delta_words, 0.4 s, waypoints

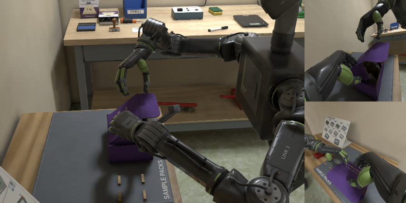R -52 545 1024, 16 84 -51, -91 -7 -41, 50, tips 15 15 124, 21 80 125, 4 79 126, -12 79 122, -28 82 109. L -65 630 916, -2 80 59, 73 42 -54, 41, tips 15 -19 124, 21 -75 126, 4 -75 125, -12 -76 122, -28 -77 109. Base. Camera 754, 0 50 87, 100 0 0

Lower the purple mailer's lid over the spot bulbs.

R right 23 down 28 near 36 tipaway 3 cw 6 tipright 10 close 1t500500500i500500500m500500500r500500500l500500500 L left 15 near 9 cw 1 tipright 3 open 32t500517500i499482499m500484500r500484500l500484499 B500500500
